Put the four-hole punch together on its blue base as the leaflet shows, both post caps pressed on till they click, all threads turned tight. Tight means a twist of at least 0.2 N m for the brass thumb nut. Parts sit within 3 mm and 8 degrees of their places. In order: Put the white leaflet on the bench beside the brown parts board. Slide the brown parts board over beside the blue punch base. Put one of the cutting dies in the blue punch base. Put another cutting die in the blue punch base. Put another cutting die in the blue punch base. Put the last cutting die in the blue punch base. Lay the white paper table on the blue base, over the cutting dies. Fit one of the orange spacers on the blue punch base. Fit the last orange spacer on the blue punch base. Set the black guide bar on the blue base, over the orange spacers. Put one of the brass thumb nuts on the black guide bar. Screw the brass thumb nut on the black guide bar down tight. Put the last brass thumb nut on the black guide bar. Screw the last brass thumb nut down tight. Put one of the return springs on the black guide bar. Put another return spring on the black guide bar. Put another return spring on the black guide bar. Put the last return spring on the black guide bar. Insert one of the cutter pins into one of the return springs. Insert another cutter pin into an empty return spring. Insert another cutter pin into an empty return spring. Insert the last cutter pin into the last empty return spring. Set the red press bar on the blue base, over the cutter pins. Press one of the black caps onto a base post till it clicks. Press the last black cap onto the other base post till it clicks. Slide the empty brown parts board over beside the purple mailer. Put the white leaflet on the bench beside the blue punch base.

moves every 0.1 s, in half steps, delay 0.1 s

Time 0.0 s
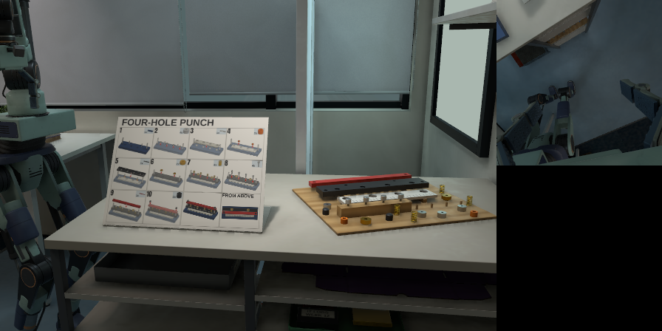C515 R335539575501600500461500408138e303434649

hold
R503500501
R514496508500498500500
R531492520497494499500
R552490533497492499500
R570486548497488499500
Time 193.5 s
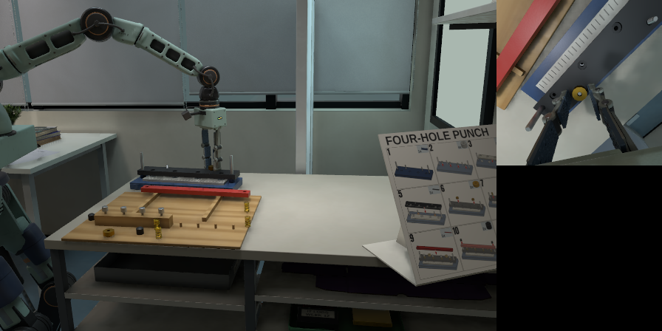C515 R470590617501600501425500566036e394482596

R500500500500400500500
R500500500500400500500
R500500500500400500500
R500500500500400500500
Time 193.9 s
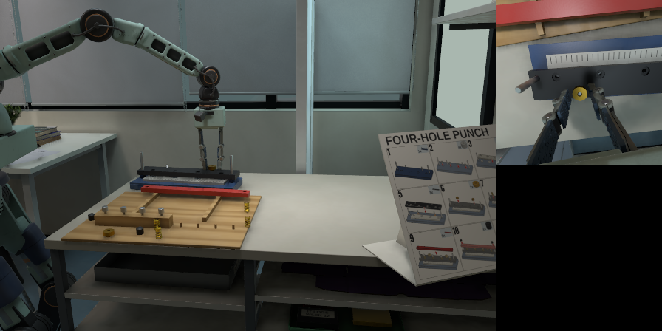C515 R470590617501600501400501497036e395482591

R500500500500398500500
R500502500500400500500e508508471
R500500500500402500500
R500500500500418500500
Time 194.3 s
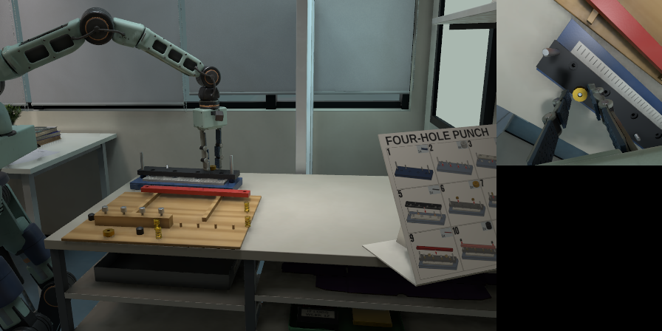C515 R470590617501600501430501429036e396483586

R500498500500436500500
R500500500500464500500
R499500498500488500465
hold
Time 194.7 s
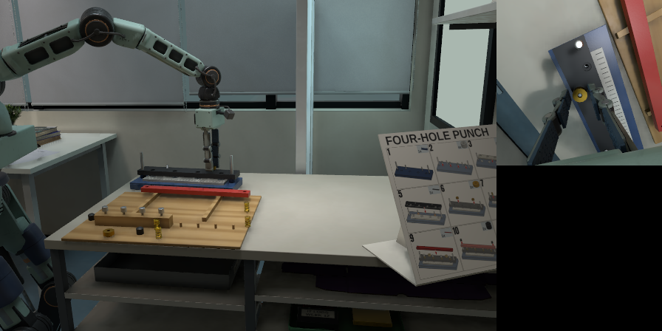C515 R470590617501600501463502407036e397484583

hold
hold
R501500502500500500500
hold
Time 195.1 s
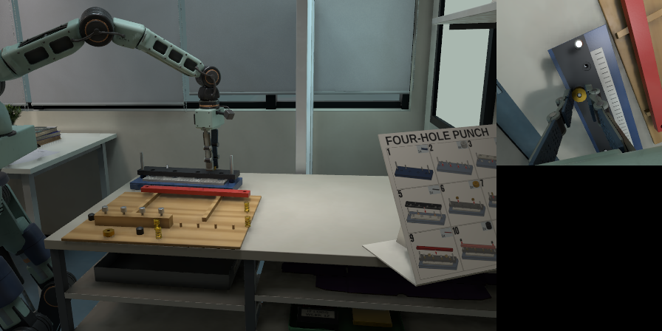C515 R470590616501600501463501407025e397483583

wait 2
R501500502500526500500
R501500502500556500500
R501500502500582500500
R501500502500596500500
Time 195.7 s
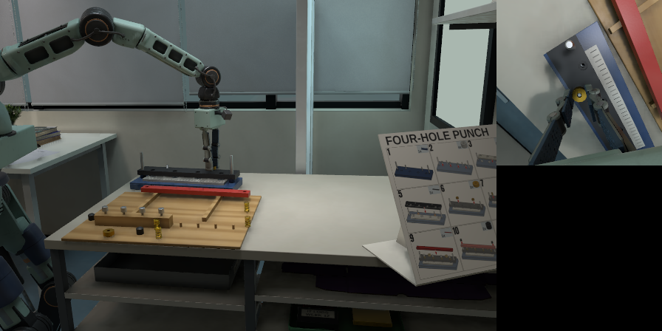C515 R470590616501600501451501413025e397483584

R501500502500588500500
R503500501502570499500
R503500501502540499500
R503500501500514500500
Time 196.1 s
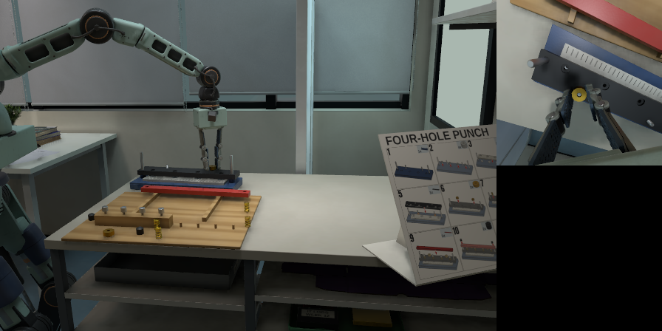C515 R470590617500600501407501463027e396482589

hold
hold
hold
R503500501502526499500e499498498
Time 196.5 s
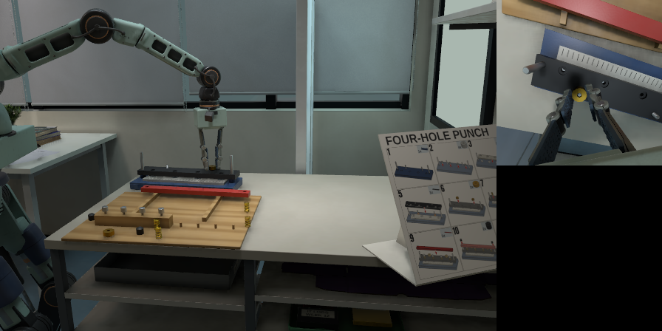C515 R470590617500600501405500469026e396483589

R503500501502552499500
R503500501499562498500
R503500501499558498500
R503500501500538500500
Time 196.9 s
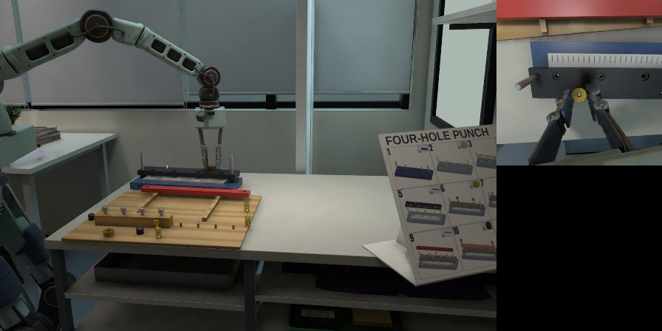C515 R470590617500600501400500503026e395482591

R502500499500516500500
hold
hold
hold
R502500499499520498500
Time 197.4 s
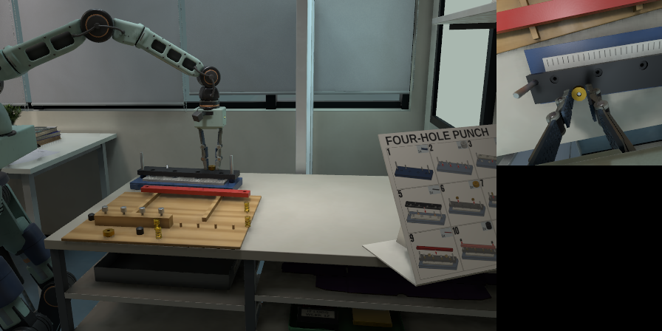C515 R470590617500600501401500515026e395482592

R502500499499542498500
R502500499500558500500
R502500499500568500500
R502500499500564500500e498500507
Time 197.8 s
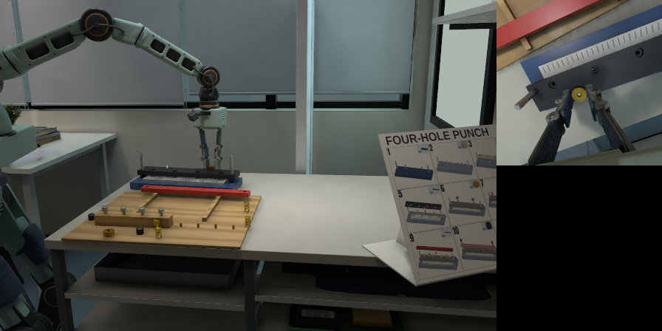C515 R470590617500600501408500540027e394482594

R502500499499550498500
R502500499500526500500
R502500499500510500500
hold
